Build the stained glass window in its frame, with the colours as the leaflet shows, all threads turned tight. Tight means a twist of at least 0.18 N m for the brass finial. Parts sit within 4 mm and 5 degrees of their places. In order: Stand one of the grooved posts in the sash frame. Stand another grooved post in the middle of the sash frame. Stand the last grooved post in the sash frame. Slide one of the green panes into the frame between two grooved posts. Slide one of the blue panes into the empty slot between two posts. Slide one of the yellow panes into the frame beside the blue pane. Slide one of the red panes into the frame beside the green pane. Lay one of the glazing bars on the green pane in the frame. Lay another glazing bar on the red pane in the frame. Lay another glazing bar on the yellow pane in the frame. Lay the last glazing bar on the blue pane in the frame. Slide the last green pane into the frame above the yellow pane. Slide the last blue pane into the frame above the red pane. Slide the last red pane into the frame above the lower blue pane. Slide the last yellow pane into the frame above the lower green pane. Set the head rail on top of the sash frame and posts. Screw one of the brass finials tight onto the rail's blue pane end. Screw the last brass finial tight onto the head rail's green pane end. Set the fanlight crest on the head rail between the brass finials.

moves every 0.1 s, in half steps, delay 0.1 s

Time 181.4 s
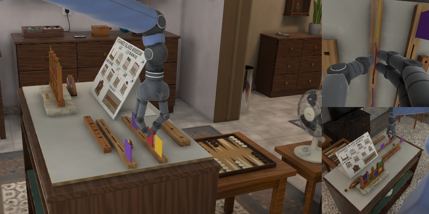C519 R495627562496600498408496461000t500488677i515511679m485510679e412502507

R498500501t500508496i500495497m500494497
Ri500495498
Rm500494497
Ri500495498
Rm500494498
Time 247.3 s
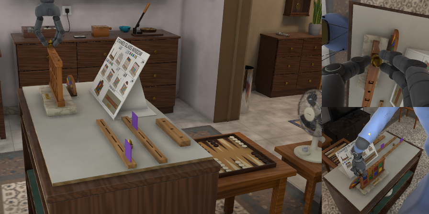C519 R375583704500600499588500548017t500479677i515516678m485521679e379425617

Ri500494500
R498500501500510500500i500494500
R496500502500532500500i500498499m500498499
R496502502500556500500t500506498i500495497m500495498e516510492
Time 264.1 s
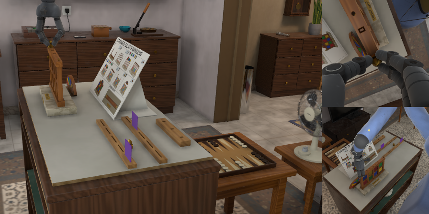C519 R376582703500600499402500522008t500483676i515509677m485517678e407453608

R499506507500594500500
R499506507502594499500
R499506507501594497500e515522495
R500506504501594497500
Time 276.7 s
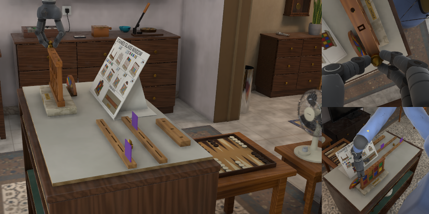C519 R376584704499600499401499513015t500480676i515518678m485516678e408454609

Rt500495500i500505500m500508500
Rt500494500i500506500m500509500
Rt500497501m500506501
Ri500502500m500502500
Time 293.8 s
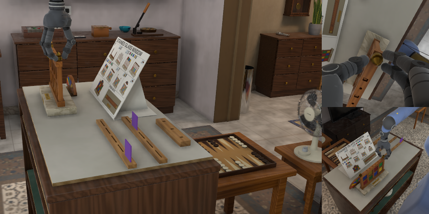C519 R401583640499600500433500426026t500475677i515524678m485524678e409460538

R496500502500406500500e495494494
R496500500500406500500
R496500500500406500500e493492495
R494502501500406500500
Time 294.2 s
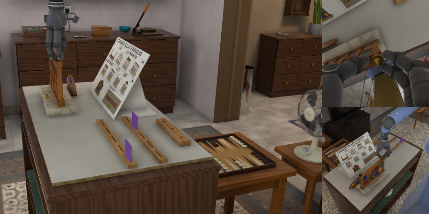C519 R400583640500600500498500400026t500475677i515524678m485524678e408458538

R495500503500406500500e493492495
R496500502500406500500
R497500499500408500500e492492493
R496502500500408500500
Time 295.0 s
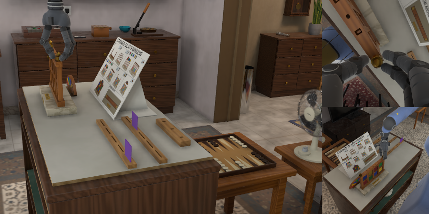C519 R400583640500600500599500484025t500476677i515523678m485523678e406455539

R496500502500464500500t500506500i500494500m500500499
R496500502500486500500t500501499i500494500m500501500
Ri500494500
Rt500503499i500499500
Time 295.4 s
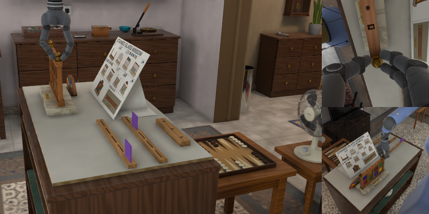C519 R399583639500600500599500515017t500480678i515517678m485522678e406454539

R498500501500502500500t500508498i500498499m500496499
R496500502500520500500t500512496i500495497m500494497
R496500502500542500500t500513495i500493497m500492497
R499500503499566498500t500513495i500492497m500491497e500504496
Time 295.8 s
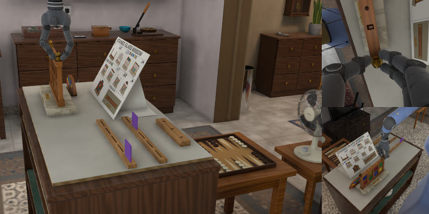C519 R399583639499600500600501509015t500481677i515515678m485522678e406454539

R499500503499584498500t500514495i500491497m500490497
R499500503500592500500t500515494i500491496m500489496e501506493
R498500501500594500500
R498500501500594500500
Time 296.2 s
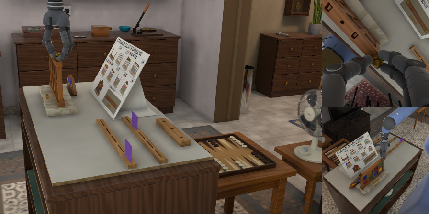C519 R400583640500600500588500453013t500482677i515515678m485522678e407455539

R498500501500594500500e503508492
R496498500500594500500
R496500500500594500500e499506494
R496500500500594500500
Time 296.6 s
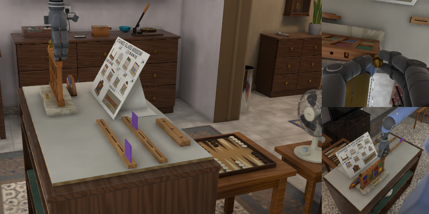C519 R400583640500600500535500406013t500483677i515515678m485521678e408457538

R494498501498594501500
R494500501498594501500e502506495
R495500503500594500500
R492498502500594500500e502508490
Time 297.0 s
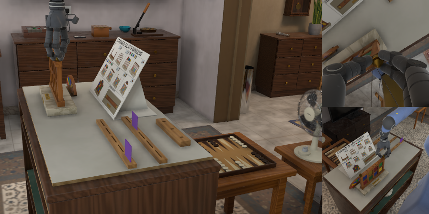C519 R401583640499600500465500406013t500483677i515515678m485521678e408459538

R492498502500594500500e501506493
R493500503500594500500e502506495
R491500504500592500500e503510492
R491498504500592500500e503510492
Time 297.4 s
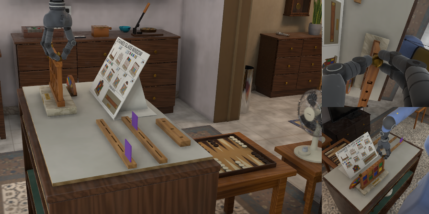C519 R401583639500600500412500452013t500482677i515515678m485521677e409460537

R492498506500594500500e503510492
R492498506500594500500e503508492
R493498508500594500500e502508490
R493498508501594502500e500508491
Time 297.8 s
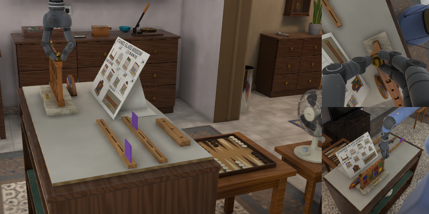C519 R401583638500600499402500521013t500482677i515514677m485520677e410462537

R495498507501594502500m500491498e501508488
R495498509502594499500e502510490
R495498509502594499500e501510488
R497498508502594499500e499508489
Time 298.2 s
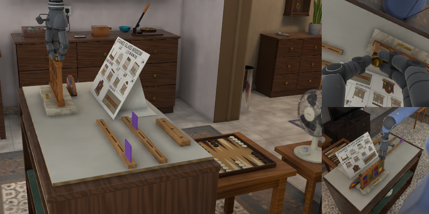C519 R400583638500600499440500580013t500481677i515514677m485520678e411463536

R497498508500594500500
R497498508500594500500e502508490
R499498507502594499500t500511496i500496498m500495498
R498498505502594499500t500503499i500499500m500499500e499508489
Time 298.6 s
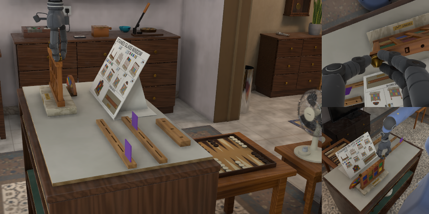C519 R400583638500600499508501600013t500481677i515513677m485519678e411465536

R498500505500592500500t500499500i500501500m500501500
R498500505500578500500t500498500i500503500m500503500e500504491
R497500504502558499500t500498500i500504500m500504500
R496500502502514499500t500496499i500508500m500505500
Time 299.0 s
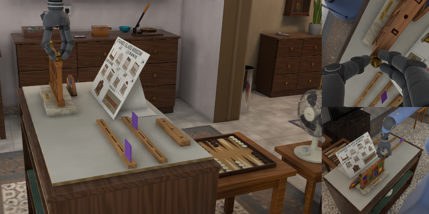C519 R400583639499600499568501574017t500478678i515515677m485521678e412466536

R497500499500468500500i500507500m500502500
R498500501500434500500e495494494
R498500501500414500500i500503501
R498500501500406500500t500501500e493492495
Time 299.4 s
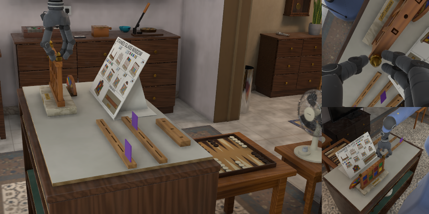C519 R400583639500600500556500583027t500474677i515522677m485524678e412466535

R498502501500406500500t500501500
R498500501500406500500
R498500501500406500500e494494496
R499500503499406498500
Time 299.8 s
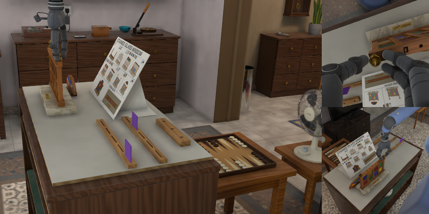C519 R400583639499600500488500599027t500475677i515524678m485524678e411465535

R497500504499406498500e495492498
R499500503500408500500
R499500503500408500500e495492494
R499502503500406500500
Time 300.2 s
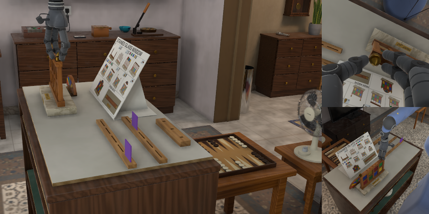C519 R400583639500600500426500567027t500475677i515524678m485524678e411464536

R497502504500406500500e495492498
R497502504500406500500
R497500504500406500500e495492498
R496500502500406500500
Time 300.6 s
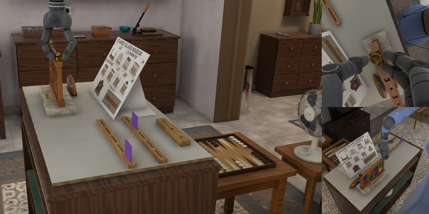C519 R401583640499600500400499502027t500475677i515524678m485524678e410462537

R497500504502406499500e493492495
R497500504502406499500
R495500503500406500500
R495500503500408500500e495492498
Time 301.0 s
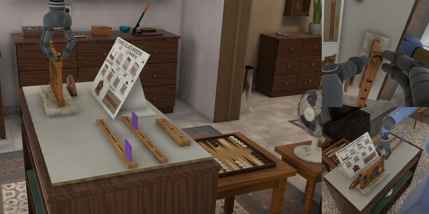C519 R401583640499600500423499436027t500475677i515524678m485524678e409460537

R496500502500408500500
R495500503499406498500e494490496
R495502503502406499500
R496500500500406500500e492492493
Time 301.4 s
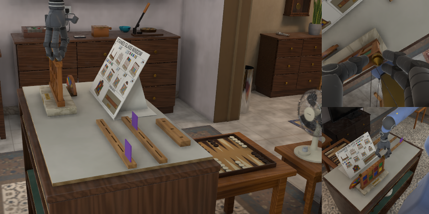C519 R400583640500600499484499401027t500475677i515524678m485524678e408458539

R496500500500406500500
R495500503500406500500e494492496
R496502500500406500500
R496500500500406500500e494492492
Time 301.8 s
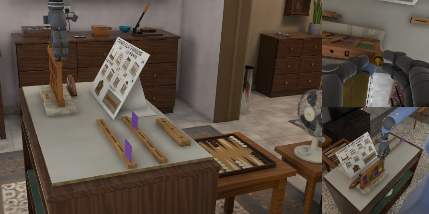C519 R400583640499600500553500415027t500475677i515524678m485524678e407457539

R496500500500406500500
R497500499500408500500e492492493
R497502499500410500500t500505500i500495500m500496500
R496502500500422500500m500495500e495494494
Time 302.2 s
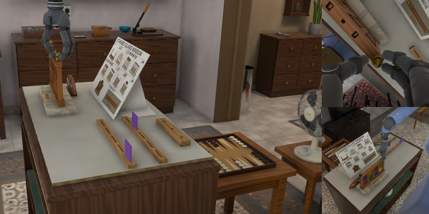C519 R400583640500600500595500470027t500475677i515524678m485524678e406455539

R496500500500442500500t500506500i500494500m500495500
R498500501500468500500t500505500i500494500m500495500
Rt500501500i500494500m500501500
Ri500494500m500501500
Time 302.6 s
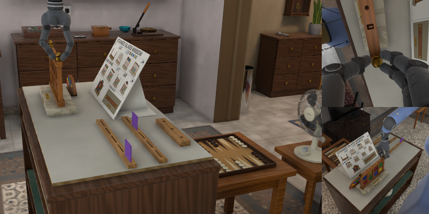C519 R400583639499600500599501515016t500480677i515518678m485520678e406454539

Rt500505498i500498499m500496499
R496502502500504500500t500510496i500496497m500491497
R496500502500524500500t500512496i500495497m500490497
R496500502500546500500e497500495
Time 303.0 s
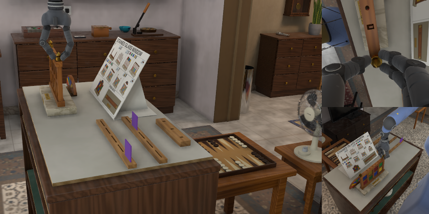C519 R400583639499600500599501514014t500481677i515515678m485520678e406454539

R497500504499568498500
R497500504499586498500t500512495i500494497m500489496
R499500503500594500500t500513495i500493497m500488496e504510489
R498500501500594500500t500513494i500492497m500487495
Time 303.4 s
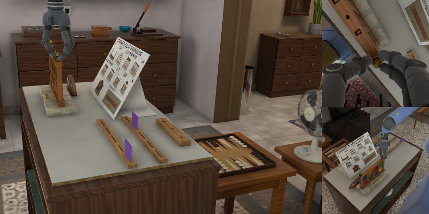C519 R400583640500600499594500466013t500482677i515515678m485520678e407455539

R496500502500594500500e500506491
R496500502500594500500
R496500502500594500500
R496500500500594500500e502508490
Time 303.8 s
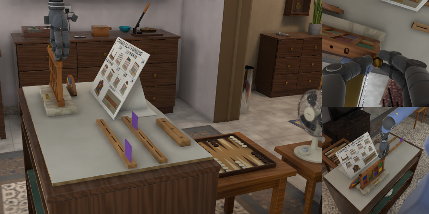C519 R400583640499600500548500412012t500483676i515515677m485520678e407457539

R494500501500594500500
R494500501499594498500e502506495
R495500503500594500500
R493500503500594500500e503508492
